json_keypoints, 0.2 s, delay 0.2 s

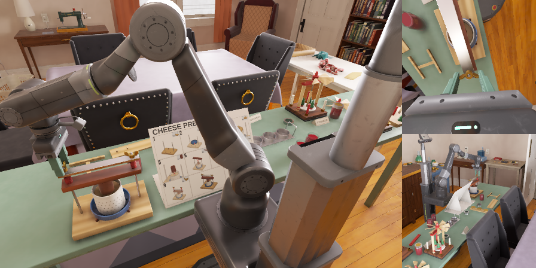R 313 488 248, 0 0 -100, -97 25 0, 45. Base. Camera -339 343 731, 75 -35 -56, -42 -91 1
{"arm": {"points": [313.5, 487.6, 367.8, 344.5, 479.9, 247.7, 282.1, 496.3, 247.9]}, "base": [0.0, 0.0, 0.000]}

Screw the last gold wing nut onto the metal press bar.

{"arm": {"points": [312.8, 487.3, 366.2, 327.4, 464.5, 246.2, 298.6, 510.9, 246.3]}, "base": [-0.1, -0.1, 0.000]}
